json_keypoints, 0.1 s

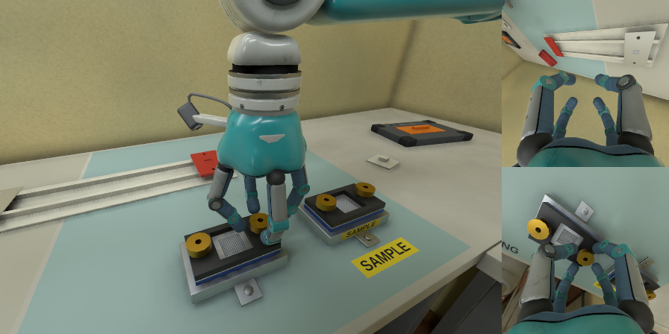R 356 -41 50, 0 0 -100, 18 -98 0, 34, tips 0 -24 123, 23 0 123, 0 23 123, -24 0 123. L 418 307 183, 52 -46 -72, -56 45 -69, 41, tips 0 28 123, 27 0 123, 0 -27 123, -27 0 123. Base. Head -6 29. Camera 167 -10 221, 87 -10 -48, -11 -99 0
{"right": {"points": [355.8, -41.7, 170.0, 351.2, -15.0, 50.1, 360.6, -67.9, 50.0], "thumb": [0.0, -23.7, 122.9], "index": [23.4, 0.0, 123.2], "middle": [0.0, 23.4, 123.0], "ring": [-23.5, 0.0, 123.3]}, "left": {"points": [356.0, 362.5, 268.9, 401.2, 321.1, 161.2, 435.7, 293.5, 203.8], "thumb": [0.0, 27.5, 123.0], "index": [27.5, 0.0, 123.1], "middle": [0.0, -27.2, 123.2], "ring": [-26.8, 0.0, 122.6]}, "base": [0.0, 0.0, 0.000], "head": [-0.109, 0.500]}

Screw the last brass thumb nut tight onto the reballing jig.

{"right": {"points": [355.8, -41.8, 170.7, 340.2, -20.3, 50.7, 373.2, -62.5, 50.8], "thumb": [0.0, -23.1, 123.6], "index": [23.1, 0.0, 123.1], "middle": [0.0, 23.2, 123.3], "ring": [-22.9, 0.0, 123.5]}, "left": {"points": [356.0, 362.5, 268.8, 401.3, 321.0, 161.3, 435.7, 293.5, 203.8], "thumb": [0.0, 26.8, 123.0], "index": [26.9, 0.0, 123.3], "middle": [0.0, -27.5, 123.3], "ring": [-27.1, 0.0, 122.7]}, "base": [-0.2, 0.0, 0.000]}
